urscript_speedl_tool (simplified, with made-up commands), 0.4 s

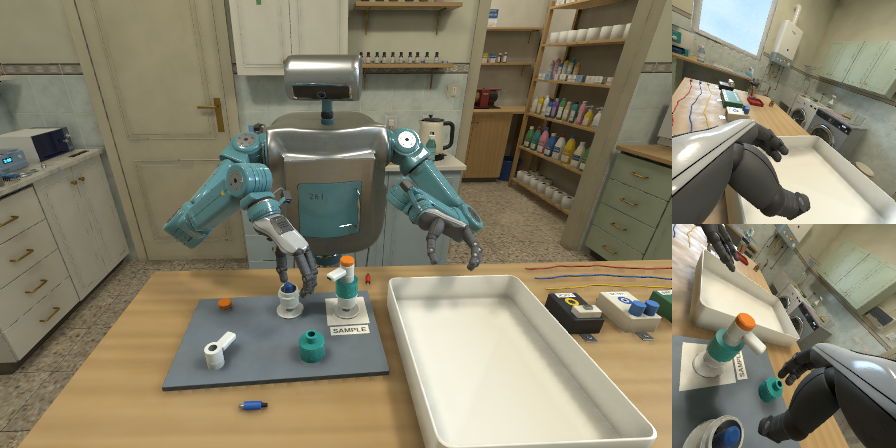R -82 395 552, 4 99 -12, 68 -11 -72, 58, tips 15 10 124, 24 83 125, 6 84 125. L 244 377 606, -15 44 -88, -99 0 17, 60, tips 15 -10 124, 21 -84 125, 4 -84 125. Camera 518, 0 44 90, 100 0 0

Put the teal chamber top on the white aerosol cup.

right: speedl(in_tool([-0.051, 0.152, 0.087, 0.28, 0.16, -0.29]), a=5)
right: rq_move(96)
right: set_thumb([0.000, 0.000, 0.000])
right: set_index([0.000, 0.000, 0.000])
right: set_middle([0.000, 0.000, 0.000])
left: speedl(in_tool([-0.025, 0.214, 0.003, -0.31, -0.07, 0.18]), a=5)
left: rq_move(94)
left: set_thumb([0.000, 0.000, 0.000])
left: set_index([0.000, 0.000, 0.000])
left: set_middle([0.000, 0.000, 0.000])
